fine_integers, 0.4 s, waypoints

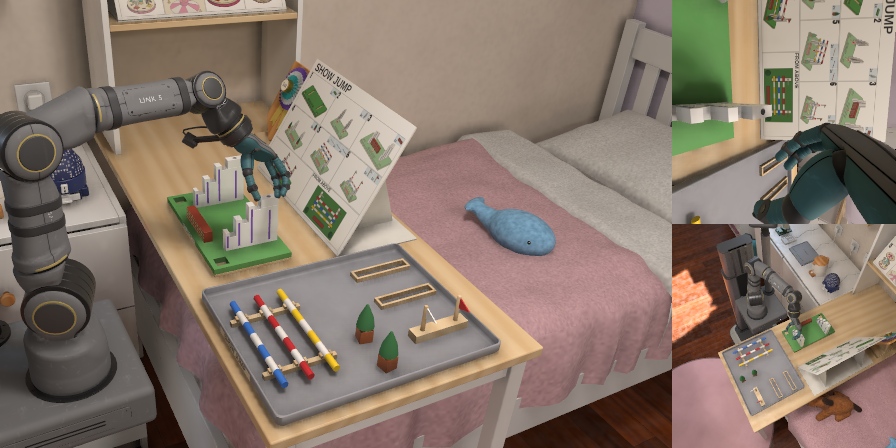R 442 39 165, 1 -59 -81, 94 29 -21, 44, tips 13 10 104, 20 67 105, 5 68 105. Base. Camera -56 -993 796, 46 73 -52, 87 -49 7
44156,3927,16475,15249,22119,-7200,4440,1308,1036,10405,2045,6718,10525,505,6754,10510,0,0,0

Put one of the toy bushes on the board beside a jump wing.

47843,-12783,15977,15222,22277,-6167,4440,1324,1030,10390,2042,6724,10522,502,6770,10513,5,-10,0
